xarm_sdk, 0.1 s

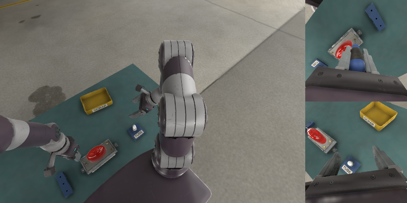R 385 -257 179, 51 52 -68, 72 -69 1, 85. L 352 88 192, 1 5 -100, 78 63 4, 30. Base. Camera -4 -50 850, 43 -38 -82, -66 -75 0
right.set_servo_cartesian([384.8, -256.8, 178.7, 179.3, -47.0, 46.6])
right.set_gripper_position(771)
left.set_servo_cartesian([351.8, 88.4, 191.9, 177.9, -2.0, 128.8])
left.set_gripper_position(271)
base.move(0.0, 0.0, 0.0)

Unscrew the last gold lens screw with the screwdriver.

right.set_servo_cartesian([384.6, -256.5, 178.8, 179.2, -47.0, 46.6])
left.set_servo_cartesian([350.3, 88.1, 191.2, 177.9, -2.1, 155.8])
left.set_gripper_position(189)
base.move(-0.1, 0.1, 0.0)
